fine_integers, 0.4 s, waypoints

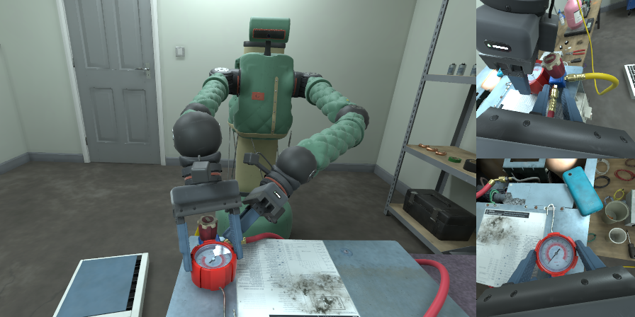R 1203 -204 37, 49 18 -85, 34 -94 -1, 75. L 1128 -175 25, 52 -68 -52, -81 -21 -55, 25. Camera 1543 -183 336, -94 3 -34, 2 100 4
120347,-20408,3742,-28858,-5013,-8176,7481,112806,-17521,2466,18419,-19021,14819,2470

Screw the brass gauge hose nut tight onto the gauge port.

120437,-20380,3662,-28898,-4948,-8221,6498,113282,-17505,2606,18988,-16891,11758,2929
